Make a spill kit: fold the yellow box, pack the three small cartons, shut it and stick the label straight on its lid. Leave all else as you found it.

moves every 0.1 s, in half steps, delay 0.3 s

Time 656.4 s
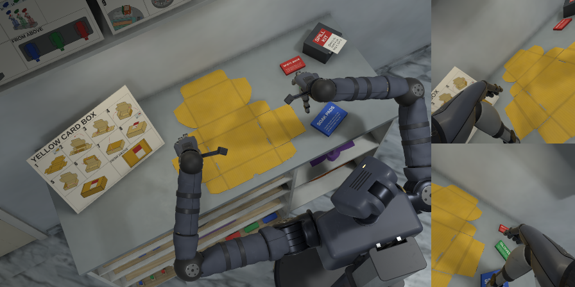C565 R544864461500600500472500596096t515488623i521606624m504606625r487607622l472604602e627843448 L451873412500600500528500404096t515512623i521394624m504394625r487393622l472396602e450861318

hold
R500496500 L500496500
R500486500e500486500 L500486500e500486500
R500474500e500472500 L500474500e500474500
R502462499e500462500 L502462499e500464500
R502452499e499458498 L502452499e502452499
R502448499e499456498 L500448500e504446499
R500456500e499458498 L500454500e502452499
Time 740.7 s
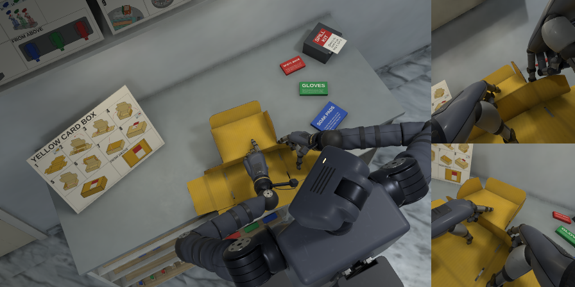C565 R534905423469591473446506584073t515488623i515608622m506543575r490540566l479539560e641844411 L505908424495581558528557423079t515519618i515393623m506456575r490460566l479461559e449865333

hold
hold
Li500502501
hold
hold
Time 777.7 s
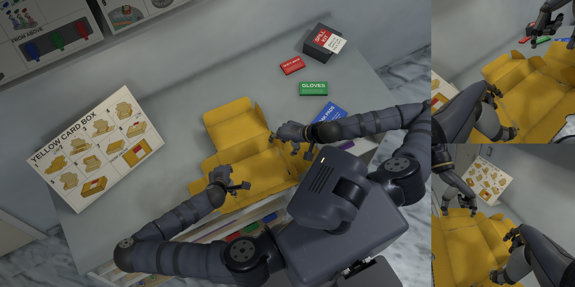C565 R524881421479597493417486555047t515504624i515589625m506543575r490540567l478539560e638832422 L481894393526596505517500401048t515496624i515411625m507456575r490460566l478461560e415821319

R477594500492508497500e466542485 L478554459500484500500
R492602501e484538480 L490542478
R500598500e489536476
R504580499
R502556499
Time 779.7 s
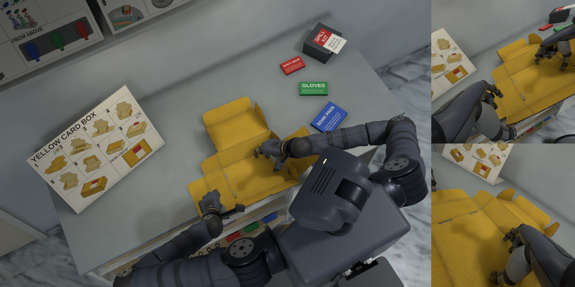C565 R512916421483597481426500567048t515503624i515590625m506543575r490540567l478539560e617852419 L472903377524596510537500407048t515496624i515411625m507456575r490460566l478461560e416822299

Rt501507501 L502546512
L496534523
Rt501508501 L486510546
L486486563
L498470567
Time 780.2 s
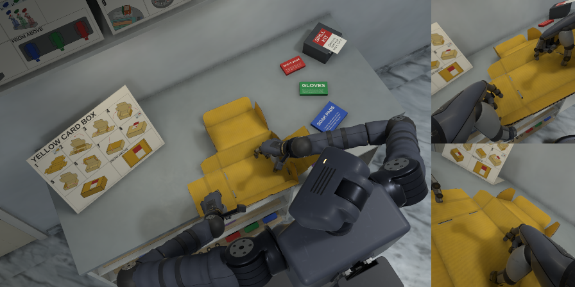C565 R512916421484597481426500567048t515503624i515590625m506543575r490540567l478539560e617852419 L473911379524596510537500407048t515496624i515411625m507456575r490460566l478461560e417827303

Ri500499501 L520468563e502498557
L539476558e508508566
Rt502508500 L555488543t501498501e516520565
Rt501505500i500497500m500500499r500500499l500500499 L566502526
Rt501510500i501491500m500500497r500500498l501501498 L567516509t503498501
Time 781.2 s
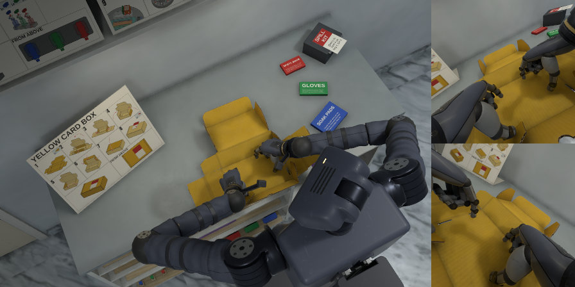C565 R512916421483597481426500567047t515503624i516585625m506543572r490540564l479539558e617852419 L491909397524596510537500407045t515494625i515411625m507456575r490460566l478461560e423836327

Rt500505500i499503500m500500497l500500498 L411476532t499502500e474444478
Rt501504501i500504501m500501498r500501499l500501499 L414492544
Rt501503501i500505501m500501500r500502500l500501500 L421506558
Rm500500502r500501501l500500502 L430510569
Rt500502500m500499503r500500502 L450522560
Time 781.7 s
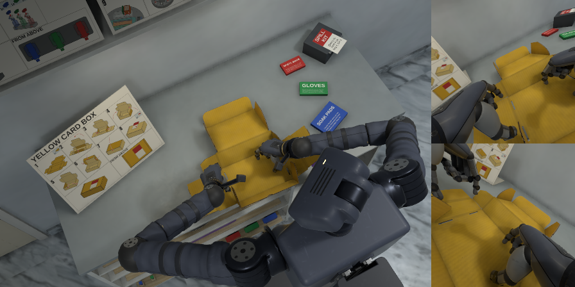C565 R512916421483597481426500567043t514504624i515581625m506544567r490540560l479539554e618852419 L471901402524596510537500407047t516496625i515411625m507456575r490460566l478461560e417825320

Ri500506500m500499503r500500503l500499502 L475544535
Rm500500503l500500502 L498554501e511524511
Ri499507500 L513548472
Rt500502501r500500501 L527526453
Rm500500501l501500501 L536486450i500504500
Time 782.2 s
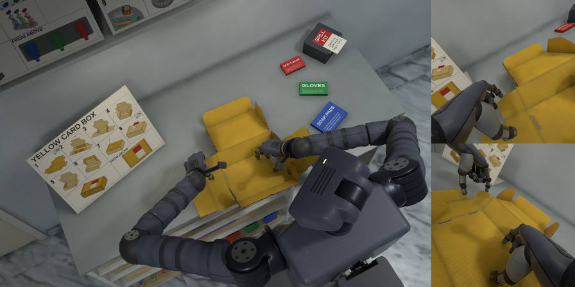C565 R512916421483597482426499567043t515504624i515581626m506543570r490541562l478539556e618852419 L459907414524596510537500407049t516496625i515409625m507456575r490460566l478461560e417824325

Rr500499501 L555470460m499501499
Ri500507500 L572470481i501504501
Rt501501500m500500501 L578480507
L575496527e522524558
L561514543t500501500
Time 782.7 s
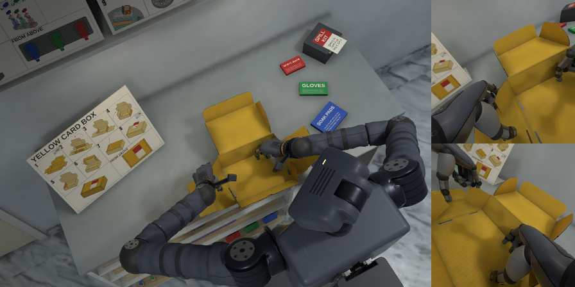C565 R512915421483597482426500567043t514504624i515581626m506544572r490540564l479540558e618852419 L468907403524596511538501407047t515496625i514411625m506456574r490460566l478461560e418827320

L543528556t500496500i501505500r500500499l501500499
Rr500500501 L525528548t500490500i501509500m501500497r500500497l501500497
L509516524t500488500i501511500
L500486496t500504499i500492499m500500501r500500501l500500501
L499452470i499487499l500500502e480474482
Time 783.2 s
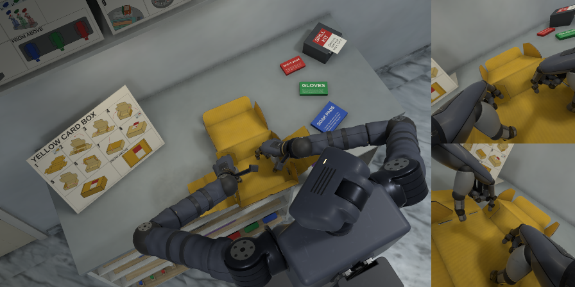C565 R512916421483597482426500567043t515504624i515581626m506544573r490540564l479540558e618852419 L485909413524596510537500407043t515494625i515416626m506457574r490460566l479461559e424834333

L491432459i499485499e472460470
L477432457t500503500e467454457
L453450467i500501500
L426474481
L410494494496502500500i500504500
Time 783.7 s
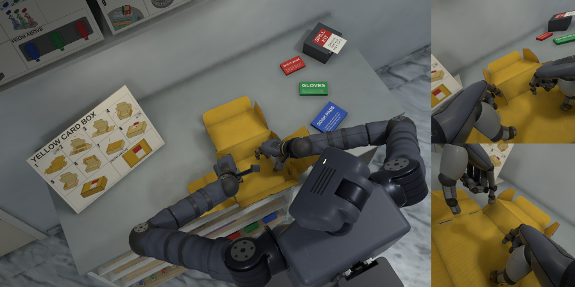C565 R512916421483597482426500567043t515504624i515581626m506544573r490540565l479540558e618852419 L485899407524596511537501407048t515495624i515408625m506457574r490460566l479461559e422831332

L405508498493504498500
L409526498489510498500
L419546501480516499500e493470498
L426560503476518498500e497472527
L429564506476520498500e501476542
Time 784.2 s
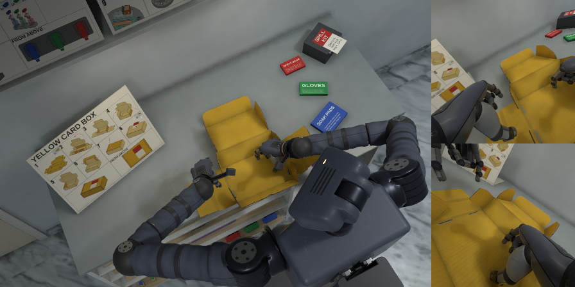C565 R512916421483597482426500567043t515504624i515581626m506544573r490540565l479540558e618852419 L464895402525597506535497406047t515496624i515411625m506457574r490460566l479461559e415820317

L444550504483516500500
L472522504
hold
L501502502498500501500
L499502503
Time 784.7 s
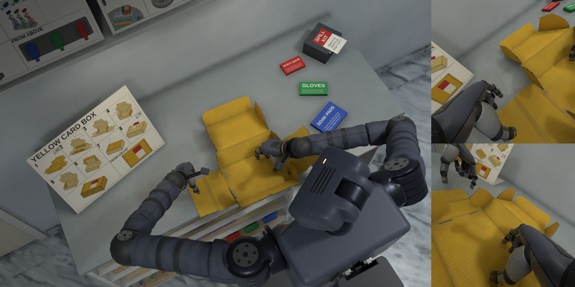C565 R512916421483597481426500567043t515504624i515581626m506544573r490540565l479540558e618852419 L447908402525596485520480404047t515496624i515411625m506457574r490460566l479461559e414814322

hold
hold
hold
hold
L499504503
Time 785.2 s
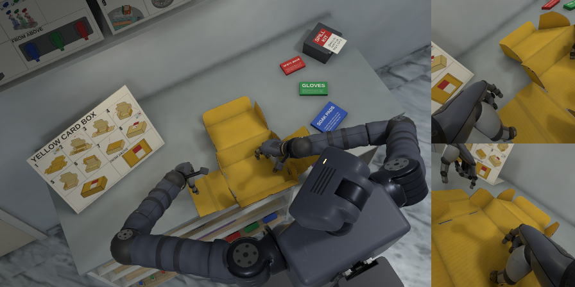C565 R512916421483597481426500567043t515504624i515581626m506544573r490540565l479540558e618852419 L447908402525596485520479404047t515496624i515411625m506457574r490460566l479461559e415813323

hold
hold
hold
R504514499 L498516501
R504508499 L498528501
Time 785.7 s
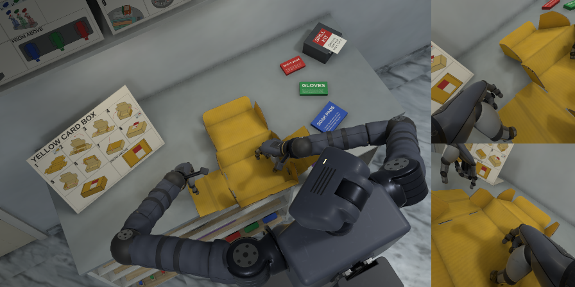C565 R512916421483597482426500567043t515504624i515581626m506544573r490540565l479540558e618852419 L447908402525596485520479404047t515496624i515411625m506457574r490460566l479461559e415814323

R500506500 L500534500
L499530498500498500500
L505518490
L506508481
L509508477
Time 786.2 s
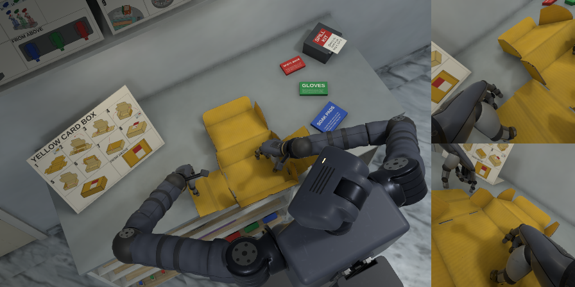C565 R512915421483597481426500567043t515505624i515584626m506544573r490540565l479540558e618852419 L447914401525596484520479404047t515496624i515411625m506457574r490460566l479461559e415816324

L509508477i501502501
L507508478
L507508480i501504501
L505508485i500506501
L503502490i500507501
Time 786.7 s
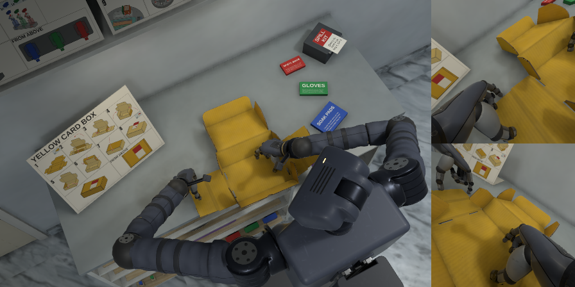C565 R512915421483597481426500567045t515505624i515586626m506544573r490540565l479540558e618852419 L448914398525596486521481404049t515496624i515407625m506457574r490460566l479461559e415818321

L502476489497502499500i500508501
R503508501 L503448486500504500500i500507501e491468476
R503514501 L506452481511510502500i500501500e491472460
R502522499 L507476474522518502500i500497499
R504522499 L506496472527520503500
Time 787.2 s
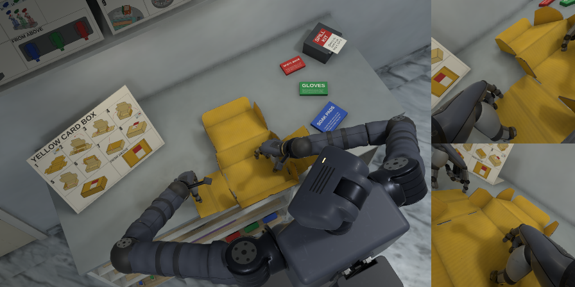C565 R512916421483597481426500567046t514504624i515586626m506544573r490540565l479540558e618852419 L449911395525596486520480404046t515496624i515413626m506457574r490460566l479461559e414817318

L503504475527522505500
L502506478527522505500i500499500
L505504479529522504500
L507504478529522504500
L504506477527520505500
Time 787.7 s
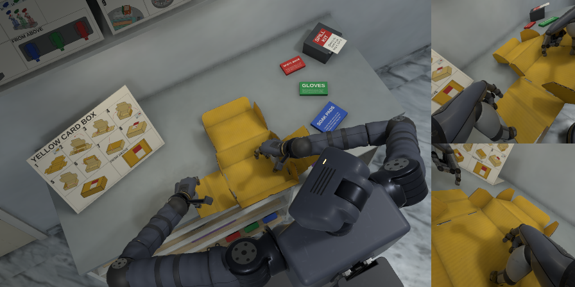C565 R512916421483597481426500567046t515503624i515586626m506544573r490540565l479540558e618852419 L451906388520598503504502400047t515496624i515411625m506457574r490460566l479461559e413814304

L501506480523518504500
L500506483520516503500
L501504487518514502500
L500506483520514503500
L500506483523518504500
